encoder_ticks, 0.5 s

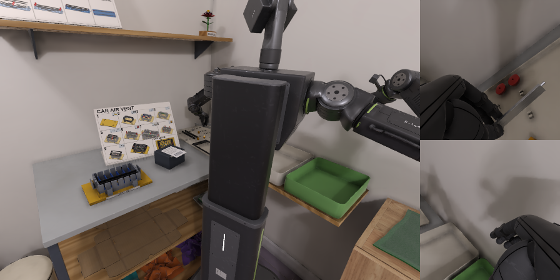R joints -40 67 65 141 106 -73 35, 325 -268 360, -11 51 -85, 98 18 -2, 81, tips 13 -10 103, 18 89 104, 3 90 105, -11 90 102, -24 88 86. L joints 92 13 127 91 -46 -71 -130, 461 524 99, 13 5 -99, -99 5 -12, 1, tips 13 -32 104, 20 -45 106, 5 -45 105, -8 -34 53, -18 -34 48. Torso joints 786. Base. Camera -662 -241 578, 77 49 -40, 55 -83 4
1596,2814,2792,3648,3252,1222,2450,81,13,-10,103,18,89,104,3,90,105,-11,90,102,-24,88,86,3100,2197,3498,3088,1527,1239,570,1,13,-32,104,20,-45,106,5,-45,105,-8,-34,53,-18,-34,48,786,0,0,2048

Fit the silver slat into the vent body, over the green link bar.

1598,2816,2795,3647,3255,1220,2452,81,13,-10,103,18,89,104,3,89,105,-11,90,102,-24,88,86,3275,2047,3589,3368,1677,1364,577,0,13,-35,103,20,-43,105,5,-44,104,-8,-34,53,-18,-33,47,784,0,0,2048
